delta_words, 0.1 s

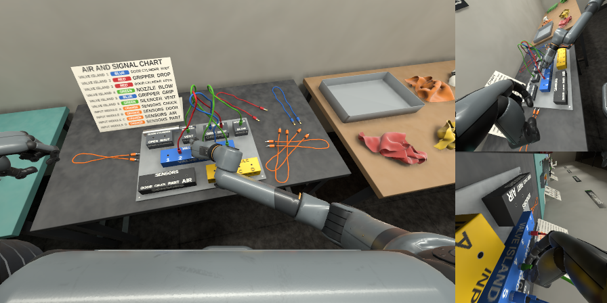R -101 629 422, -1 70 72, -100 -6 5, 10, tips 15 33 124, 24 57 123, 6 63 125, -15 77 121. L -471 407 216, -1 100 0, -65 -1 -76, 10, tips 18 -28 108, 26 -65 109, 6 -44 75, -13 -40 67. Base. Head 0 57. Camera 715, 0 84 54, 100 0 0

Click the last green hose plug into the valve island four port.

R right 1 near 1 open 13t501493500i501511501m500506499r499505500 L right 0 open 1t500500500i500500500m500500500r500501500 B500500500
